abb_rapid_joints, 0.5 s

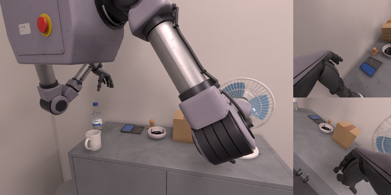R joints -14 35 107 51 -61 -18, 377 -369 118, -14 9 -99, 90 44 -9, 9, tips 15 34 124, 21 59 125, 5 57 125, -12 42 56, -28 39 51. L joints 6 10 130 9 -98 7, 450 300 317, 0 0 -100, -100 0 0, 96, tips 15 12 123, 26 -105 124, 5 -106 125, -16 -106 122, -40 -102 103. Torso joints 722. Base. Camera -323 -440 516, 84 48 -25, 49 -87 -2
T_ROB_R: MoveAbsJ [-14.2,35.0,106.6,50.9,-61.3,-18.0], vmax, fine, tool0;
T_ROB_R: g_MoveTo 9.0;
T_ROB_R: Set_thumb [14.8,33.7,123.6];
T_ROB_R: Set_index [21.5,58.6,125.3];
T_ROB_R: Set_middle [5.0,56.6,125.0];
T_ROB_R: Set_ring [-11.7,41.9,56.1];
T_ROB_R: Set_little [-27.6,39.3,50.9];
T_ROB_L: MoveAbsJ [5.5,10.4,130.2,8.9,-98.2,6.7], vmax, fine, tool0;
T_ROB_L: g_MoveTo 96.0;
T_ROB_L: Set_thumb [15.0,12.0,123.1];
T_ROB_L: Set_index [25.9,-105.4,124.4];
T_ROB_L: Set_middle [5.0,-106.2,125.3];
T_ROB_L: Set_ring [-16.1,-106.4,121.7];
T_ROB_L: Set_little [-39.7,-102.0,103.2];
Set_torso [722.3];
Set_base [0.0,0.0,0.0];

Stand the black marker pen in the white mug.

T_ROB_R: MoveAbsJ [-14.8,35.7,110.9,58.4,-66.4,-16.0], vmax, fine, tool0;
T_ROB_R: g_MoveTo 0.0;
T_ROB_R: Set_thumb [17.1,52.0,116.5];
T_ROB_R: Set_index [20.5,47.2,121.1];
T_ROB_R: Set_middle [5.0,47.8,120.6];
T_ROB_R: Set_ring [-11.5,41.5,56.3];
T_ROB_R: Set_little [-27.2,39.0,51.7];
T_ROB_L: MoveAbsJ [5.5,10.3,130.2,8.9,-98.2,6.7], vmax, fine, tool0;
T_ROB_L: Set_thumb [15.0,11.9,123.1];
Set_base [0.0,0.2,0.0];
